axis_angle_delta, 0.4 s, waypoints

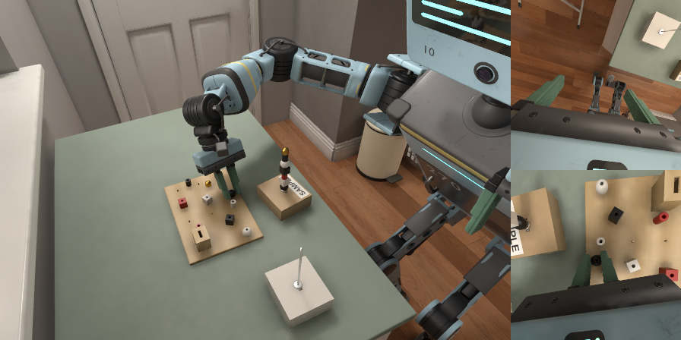R 569 -291 26, -5 42 -91, 99 11 -1, 19. L 420 206 278, 0 0 -100, 0 -100 0, 110. Base. Camera 778 251 617, -34 -66 -67, -88 48 -3

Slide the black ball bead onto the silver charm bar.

right position: 0.1 3.5 4.9; rotation: 0.07 -0.03 -1.00 0.9; gripper: 0.0
left position: 0.0 0.0 0.0
base: 0.0 0.0 0.0
